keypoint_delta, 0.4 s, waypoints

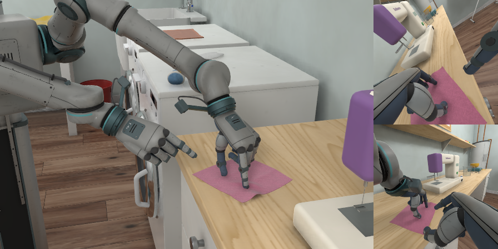R -22 400 807, 62 70 36, 61 -14 -78, 21, tips 21 23 122, 21 90 123, 5 28 82, -8 26 73, -17 29 64. L 100 455 807, -1 100 3, -63 -3 78, 20, tips 22 -25 122, 21 -91 122, 5 -28 82, -8 -26 72, -19 -28 67. Camera 1269, 0 38 92, 100 1 0

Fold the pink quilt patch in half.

R500500500503500497497501504t500500500i500500500m500500500r500500500l500500500 L487503542498500504503500497t500502500i500501501m500500500r500500502l502499499
